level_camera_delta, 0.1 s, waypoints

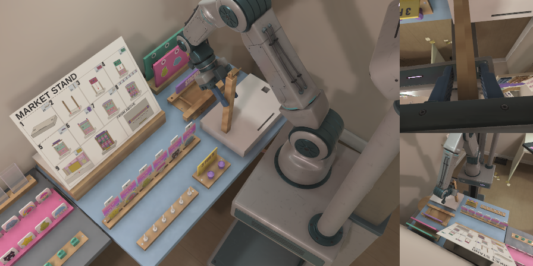R 99 1007 822, 54 71 -46, 65 -1 76, 36. Base. Camera 1218, 0 83 57, 100 -1 0

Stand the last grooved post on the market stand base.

R479473522500499501500 B500500500
